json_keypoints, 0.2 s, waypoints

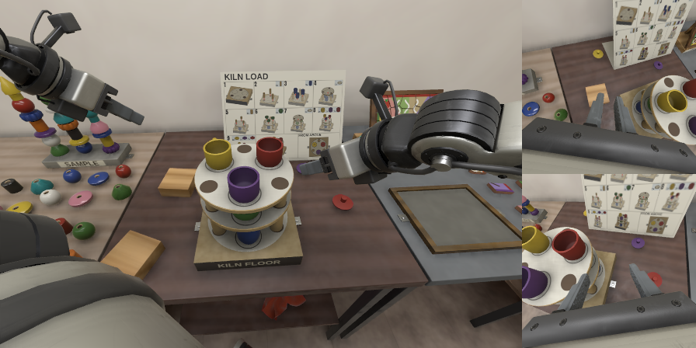R 439 106 216, 35 61 -71, 87 -50 0, 71. L 301 467 276, 64 3 -76, 5 -100 0, 19. Base. Head 32 43. Camera 111 44 472, 63 39 -68, 53 -85 0
{"right": {"points": [397.1, 32.9, 300.8, 399.9, 129.3, 216.1, 478.8, 83.7, 215.9]}, "left": {"points": [224.1, 463.7, 367.6, 302.3, 447.8, 275.8, 300.4, 487.1, 275.8]}, "base": [0.0, 0.0, 0.000], "head": [0.555, 0.742]}

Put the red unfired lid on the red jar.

{"right": {"points": [437.8, 13.8, 275.6, 438.0, 105.8, 186.2, 516.8, 60.2, 185.8]}, "left": {"points": [225.6, 463.5, 367.7, 303.3, 446.9, 275.6, 301.5, 486.3, 275.4]}, "head": [0.556, 0.739]}
